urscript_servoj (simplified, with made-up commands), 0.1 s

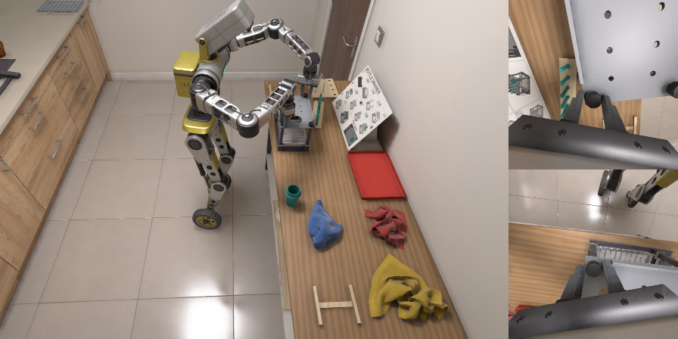R joints 92 39 -86 105 -87 95 -145, 430 -142 192, 0 0 -100, -51 86 0, 34. L joints 108 20 -112 73 111 -80 128, 529 108 191, 0 0 -100, -98 18 0, 33. Torso joints 470. Base. Camera 437 -1365 1238, -8 65 -76, 99 15 3
right: servoj([1.6085, 0.6828, -1.4956, 1.8241, -1.5171, 1.6619, -2.5366])
right: rq_move(177)
left: servoj([1.8767, 0.3554, -1.9578, 1.2824, 1.9302, -1.3969, 2.2287])
left: rq_move(178)
set_torso([0.470])
set_base([0.000, 0.000, 0.0000])

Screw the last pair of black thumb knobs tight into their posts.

right: servoj([1.6087, 0.6822, -1.4954, 1.8240, -1.5169, 1.6626, -2.5349])
left: servoj([1.8764, 0.3525, -1.9572, 1.2768, 1.9321, -1.4022, 2.2311])
set_base([0.000, 0.000, -0.0002])
